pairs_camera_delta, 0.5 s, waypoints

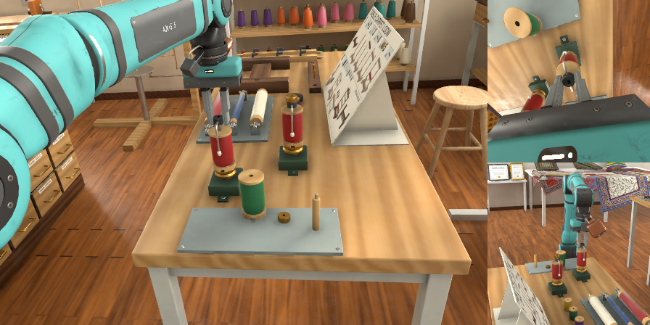R -53 -94 846, 8 86 50, -98 -1 17, 22. Camera 512, -8 -86 -50

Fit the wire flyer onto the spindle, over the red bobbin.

position x=+2 y=+12 z=+7 grip=-22
